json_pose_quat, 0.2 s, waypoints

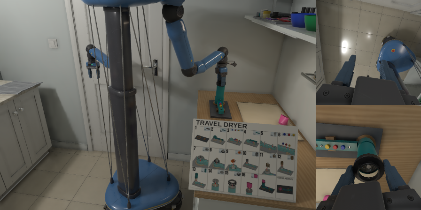R 550 -321 1009, 11 -3 -99, 70 72 6, 66. L 80 565 990, 0 0 -100, 50 -87 0, 56. Base. Camera -941 -969 1547, 70 58 -42, 64 -77 0
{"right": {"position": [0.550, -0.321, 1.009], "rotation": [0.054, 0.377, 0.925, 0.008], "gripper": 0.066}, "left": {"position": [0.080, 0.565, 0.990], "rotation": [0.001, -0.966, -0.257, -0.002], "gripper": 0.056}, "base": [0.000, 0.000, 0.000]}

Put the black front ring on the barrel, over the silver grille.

{"right": {"position": [0.550, -0.320, 1.005], "rotation": [0.054, 0.377, 0.925, 0.010], "gripper": 0.056}, "left": {"position": [0.080, 0.564, 0.990]}}
